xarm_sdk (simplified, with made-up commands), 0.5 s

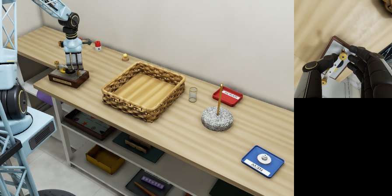R 645 158 917, 0 0 -100, -83 -56 -1, 30, tips 0 -28 176, 30 25 178, 0 25 178, -30 25 178. Base. Camera -546 -991 1887, 69 40 -60, 49 -87 -2
arm.set_servo_cartesian([645.3, 158.1, 917.3, -179.7, 0.0, -56.3])
arm.set_gripper_position(168)
arm.move_thumb(0.0, -27.9, 175.6)
arm.move_index(30.3, 25.4, 178.3)
arm.move_middle(0.0, 25.4, 177.9)
arm.move_ring(-30.3, 25.3, 178.2)
base.move(0.0, 0.0, 0.0)

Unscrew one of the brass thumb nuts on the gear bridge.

arm.set_servo_cartesian([645.2, 157.7, 916.8, -180.1, 0.0, -75.3])
arm.set_gripper_position(101)
arm.move_thumb(0.0, -20.7, 175.5)
arm.move_index(30.3, 16.6, 178.4)
arm.move_middle(0.0, 22.5, 178.0)
arm.move_ring(-30.3, 17.0, 178.3)
